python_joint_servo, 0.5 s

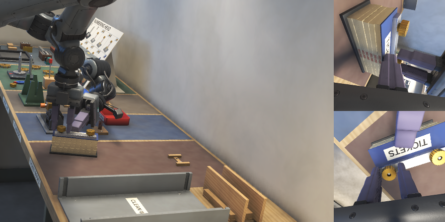R joints 118 25 -124 129 -58 7 -57, 349 -118 82, -1 0 -100, 91 -42 -1, 31. L joints 78 20 -105 80 -32 55 -51, 401 -85 68, -59 -74 -33, -21 -26 94, 0. Torso joints 477. Base. Camera -3 -1485 577, 43 86 -28, 90 -40 15
right.servo_j([2.054, 0.434, -2.159, 2.254, -1.018, 0.127, -0.987])
right.gripper.move(0.031)
left.servo_j([1.357, 0.354, -1.828, 1.400, -0.561, 0.962, -0.882])
left.gripper.move(0.000)
torso.move(0.477)
base.move(0.000, 0.000, 0.000)

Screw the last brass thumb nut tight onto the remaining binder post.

right.servo_j([2.112, 0.398, -2.226, 2.267, -0.939, 0.132, -2.062])
left.servo_j([1.357, 0.353, -1.833, 1.401, -0.563, 0.955, -0.883])
